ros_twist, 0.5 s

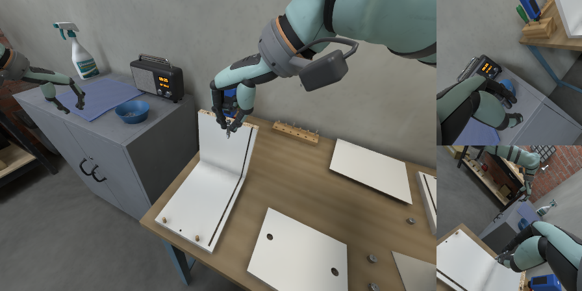R 395 -101 278, 1 -1 -100, 68 74 0, 0, tips 13 32 104, 14 47 105, 5 37 56. L 668 255 187, 0 0 -100, -66 75 0, 18, tips 13 -24 105, 20 -55 105, 6 -55 105. Base. Head -14 32. Camera 177 -21 442, 71 -21 -68, -24 -97 5

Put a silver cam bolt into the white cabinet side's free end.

right_twist: {linear: {x: -0.067, y: 0.158, z: -0.194}, angular: {x: 0.00, y: 0.00, z: 1.02}}
right_gripper: {position: 0.000}
right_thumb: {thumb_x: 0.000, thumb_y: 0.000, thumb_z: 0.000}
right_index: {index_x: 0.000, index_y: 0.000, index_z: 0.000}
right_middle: {middle_x: 0.000, middle_y: 0.000, middle_z: 0.000}
left_twist: {linear: {x: 0.000, y: 0.001, z: 0.000}, angular: {x: 0.00, y: 0.00, z: 0.00}}
left_gripper: {position: 0.018}
left_thumb: {thumb_x: 0.000, thumb_y: 0.000, thumb_z: 0.000}
left_index: {index_x: 0.000, index_y: 0.000, index_z: 0.000}
left_middle: {middle_x: 0.000, middle_y: 0.000, middle_z: 0.000}
cmd_vel: {linear: {x: 0.000, y: 0.000}, angular: {z: 0.000}}
head: {pan: 0.00, tilt: 0.00}
